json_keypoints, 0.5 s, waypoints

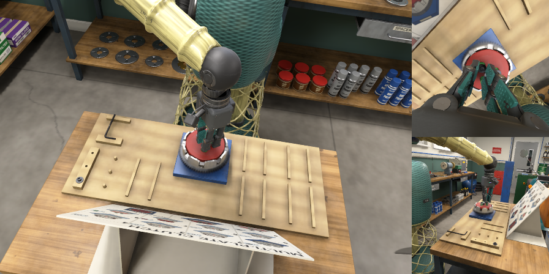R 677 46 127, 1 -1 -100, -76 -65 1, 17. Camera 1171 104 752, -62 -8 -78, -23 97 8
{"arm": {"points": [676.1, 47.5, 247.1, 690.9, 57.7, 127.0, 662.6, 33.7, 127.2]}}

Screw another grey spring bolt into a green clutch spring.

{"arm": {"points": [675.0, 45.5, 245.7, 684.2, 59.7, 125.4, 665.4, 27.7, 125.9]}}
